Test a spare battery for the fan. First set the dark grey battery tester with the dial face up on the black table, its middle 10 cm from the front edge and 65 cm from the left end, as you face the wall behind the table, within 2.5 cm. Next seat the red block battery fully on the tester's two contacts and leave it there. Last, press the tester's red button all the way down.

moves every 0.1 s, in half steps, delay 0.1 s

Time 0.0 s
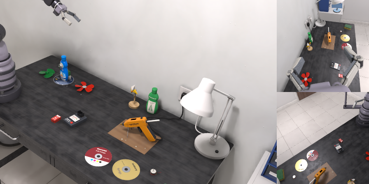C534 R442647600578555470477481405092

hold
R500504498502502500500
R501512496504506503500
R504530491511514506500
R505554485518526510500
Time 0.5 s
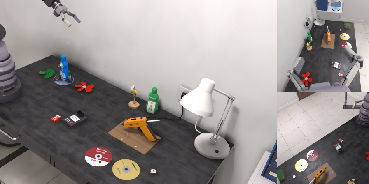C534 R442649599576557469474483405092

R507576477524538513500
R507592473528548514500
R508600469527556516500
R508604469526558515500
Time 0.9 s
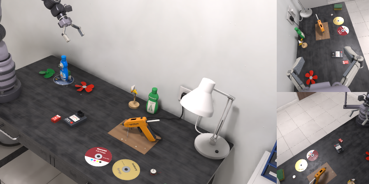C534 R443667594559570460447496416092

R506606469522560513500
R506604469518562512500
R508602469516564511500
R508602469513564509500
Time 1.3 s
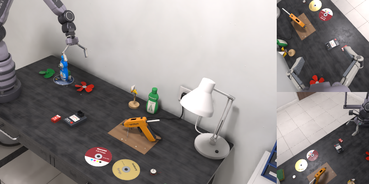C534 R445690587529582451414501449092

R508604469509564508500
R508604469507566505500
R508604469505566503500
R508604469502566500500
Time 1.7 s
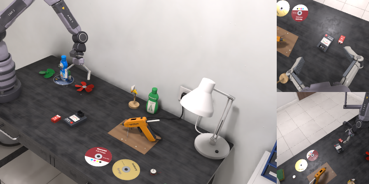C534 R447714580499587450400498498092

R508604471500566500500
R508602471498566500500
R507592473498560498500
R505580476498550498500
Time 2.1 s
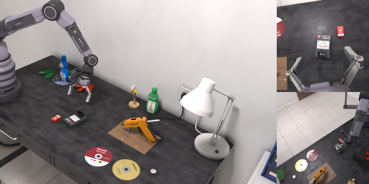C534 R449737573475587457412498547092

R503558484498536498500
R502532492498520498500
R501514496498510498500
hold
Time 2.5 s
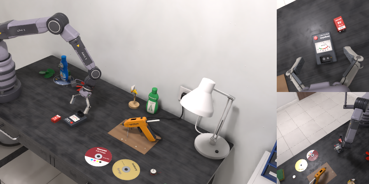C534 R449748570467587463425500567092

hold
R500500500
R498508498
R497518495
R491532492
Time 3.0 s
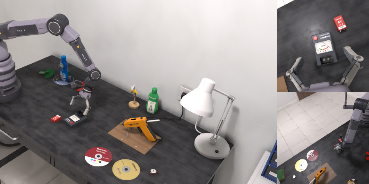C534 R449749569467587463426500567092

R487544491
R489546492
R493538493
R497526495
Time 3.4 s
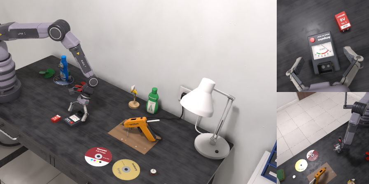C534 R447758568467587463426500567092

R498516500500500500460
R500506500500500500460
R500500500500500500460
R500500500500500500463
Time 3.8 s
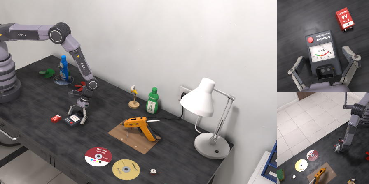C534 R447761567467587463426500567084

hold
hold
hold
hold
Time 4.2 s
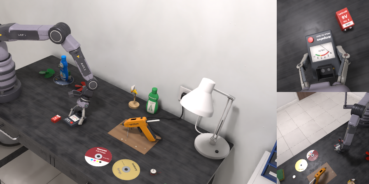C534 R447761567467587463426500567064

hold
R500494500
R498486498500498500500
R498472491500492500500
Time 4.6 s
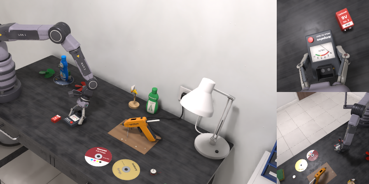C534 R446760567467587463426500567063

R498466481500482500500
R494472460500464500500
R489482441498448500500
R489490433498436500500
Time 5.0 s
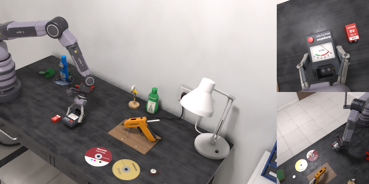C534 R445754559478587455411501545063

R489496433500432500500
R488500436500436502500
R489500443500440500500
R492502449500446500500
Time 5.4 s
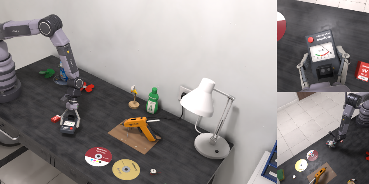C534 R443754546498586450400500503063

R492506458500454500500
R494516470500466500500
R496526481500478500500
R498530489500488500500
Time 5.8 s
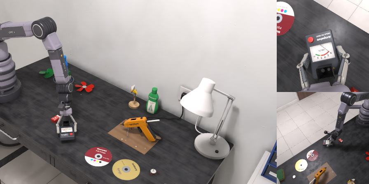C534 R441757537514587452404500471063

R501526496
R500516498
R500508500
R500502500
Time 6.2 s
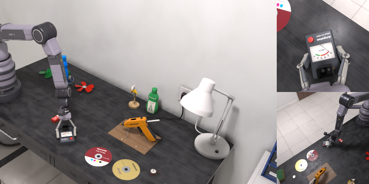C534 R441761537515587453405500469063

hold
hold
R500502500500500500520
hold
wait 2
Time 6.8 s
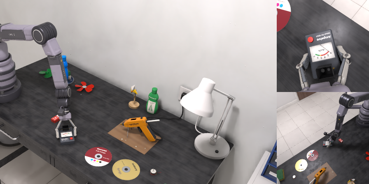C534 R441761537515587453405500469068

hold
hold
R500496502
R500488502
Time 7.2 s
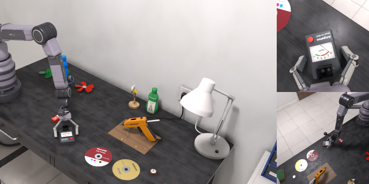C534 R441761537515587453405500469083

R497474504502502500500
R494458509504504499500
R488454518516508493500
R480464529529518487500
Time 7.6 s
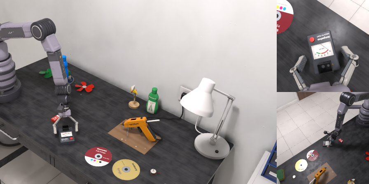C534 R440754539515588455404502471083

R470478537542528484500
R465490544553534482500
R468496540550534483500
R473498531541528490500
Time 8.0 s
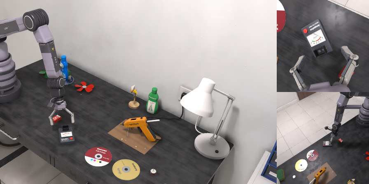C534 R435750546519596479402518493083

R478500526534524494500
R481500525531522498500
R476498528537526497469
R470498537549534498500
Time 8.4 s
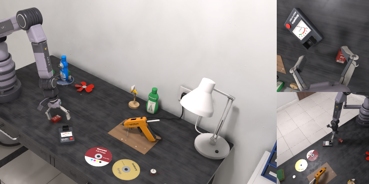C534 R429749553523597504405522521083

R468498540555536501500
R468496539555534503500
R476496530542528504500
R486496518526516503500
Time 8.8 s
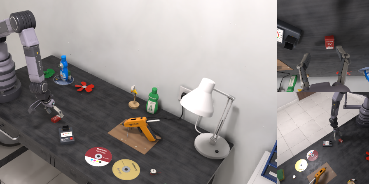C534 R422748561527590535414506551055

R494498509514506501500
R498500502
hold
hold
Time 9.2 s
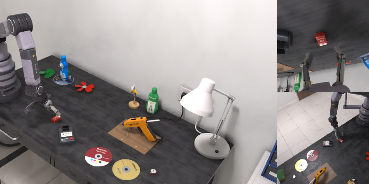C534 R421748563528586542417500556052

R500508500
R500518500
R500532500
R500542500
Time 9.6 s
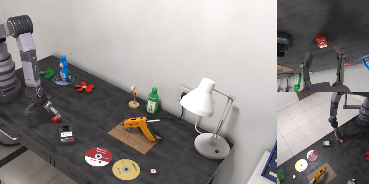C534 R421751563528586542417500556052

R500540500
R500532500
R500522500
R500512500500502500461
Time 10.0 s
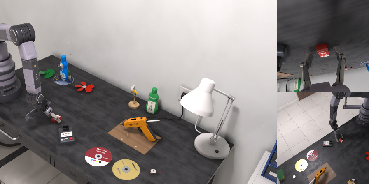C534 R421759563528586542417500556052

hold
hold
hold
hold
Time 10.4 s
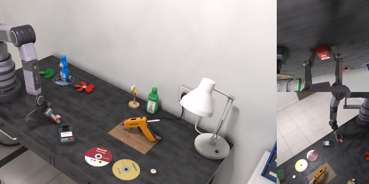C534 R421760563528586542417500556038

hold
hold
hold
hold
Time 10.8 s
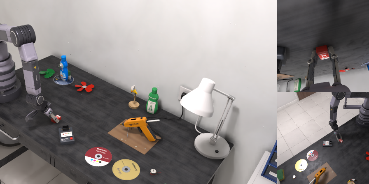C534 R421760563528586542417500556026

R500494500
R500484500498498500500
R502468498494496501500
R505458495487492502500
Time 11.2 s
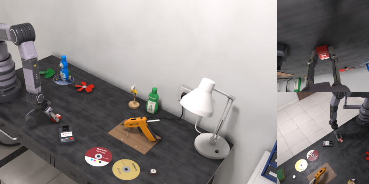C534 R421757563528587541417501556025

R511460486471484502500
R519468477457474502500
R524474472446468504500
R527478469440466504500
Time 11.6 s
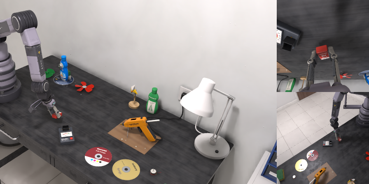C534 R424749559522595521409512541025

R527478469438464506500
R529478467438464506500
R531476465437464508500
R531476465439466510500
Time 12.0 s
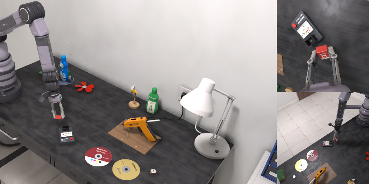C534 R430744552519596480402520506025

R531476465438468512500
R531478467438470512500
R526484472447476510500
R520492480462484509500
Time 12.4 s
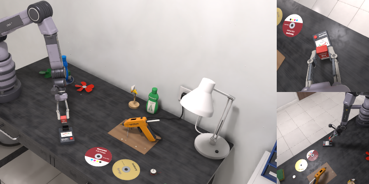C534 R438739544521577440404505473025

R513498488476492506500
R505502495489496502500
hold
hold
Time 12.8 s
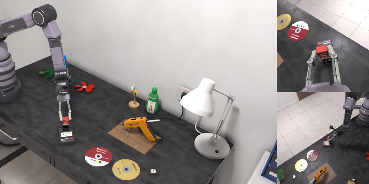C534 R439739542522571433405500469025

hold
R498502502500500498500
R497504505501500496500
R498506510501500496500
R498506512501500496500
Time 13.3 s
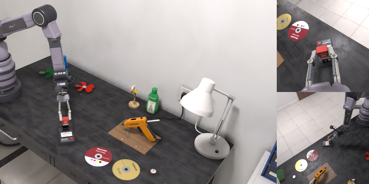C534 R439740543523570433405501469025

R496506507501500494500
R495508505504500491500
R495510503504500489500
R497510504504500491500
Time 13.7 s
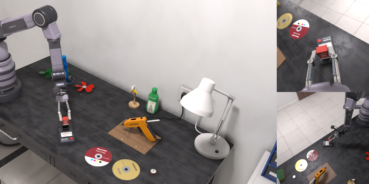C534 R438742545528570434405509469025

R497510504502500492500
R500508502
R500508500
R498506498
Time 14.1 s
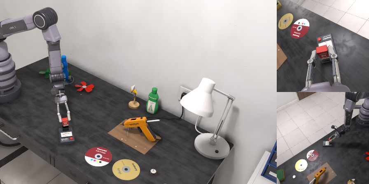C534 R438744545530570435406512469025

hold
R496500499
R496502499
R496502499500500502500
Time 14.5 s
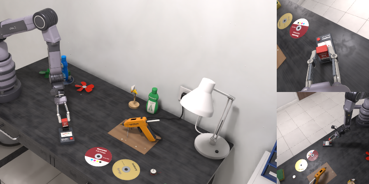C534 R437744545530570435406512469025

R498502500499500506500
R502502500498500510500
R505504503498500512500
R507506504496500511500
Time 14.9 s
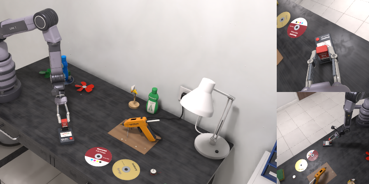C534 R437745545527570434405507469025

R508506500496500509500
R507504497497500505500
hold
R502502498496500499500
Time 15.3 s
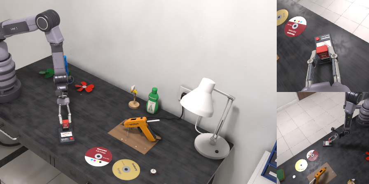C534 R439746545523570432405500469025

R500502500492500498500
R500502502486500497500
R499502504483500495500
R497504505481500494500
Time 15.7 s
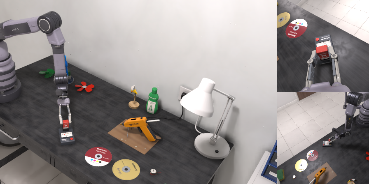C534 R439746545524564427405500469025

R496506507481500494500
R498506508481500494500
R499508506483500495500
R499510504491500496500
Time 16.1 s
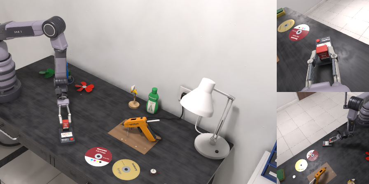C534 R438748547526552419405500469025

R500510500
R500510500
R500512500
R500514500
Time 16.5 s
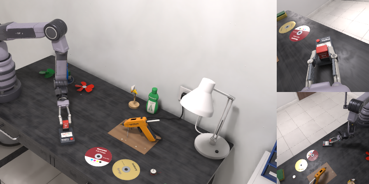C534 R438749547527549417405500469025

R500516500
R500516500
hold
R500512500
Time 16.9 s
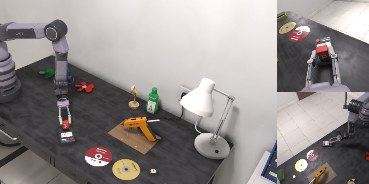C534 R438749547527548416405500469026

R500506500
R500502502
R500500502
hold
hold
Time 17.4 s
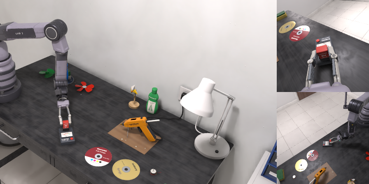C534 R438749547527549417405500469025

R500500500502500500518
hold
hold
hold
